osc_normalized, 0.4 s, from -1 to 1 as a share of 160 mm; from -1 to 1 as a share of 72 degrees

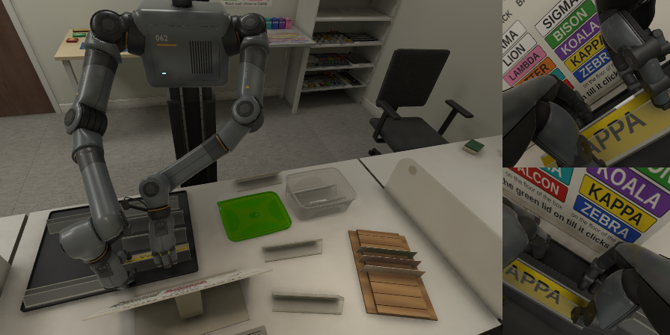R 600 -203 41, -60 11 -79, 80 13 -59, 25, tips 17 24 123, 25 63 124, 6 68 124, -13 41 61. L 590 -108 45, 5 1 -100, -99 -16 -5, 60, tips 17 15 121, 25 -61 124, 6 -62 125, -14 -62 121. Base. Camera 1032 29 814, -71 18 -68, 18 98 7

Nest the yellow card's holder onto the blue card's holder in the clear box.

[0.000, 0.000, 0.000, 0.000, 0.000, 0.000, 0.78, 0.000, 0.000, 0.000, 0.000, 0.000, 0.000, 0.000, 0.000, 0.000, 0.000, 0.000, 0.000, 0.006, -0.042, -0.014, -0.001, -0.001, -0.005, -0.25, 0.000, 0.000, 0.000, 0.000, 0.000, 0.000, 0.000, 0.000, 0.000, 0.000, 0.000, 0.000, 0.000, 0.000, 0.000]
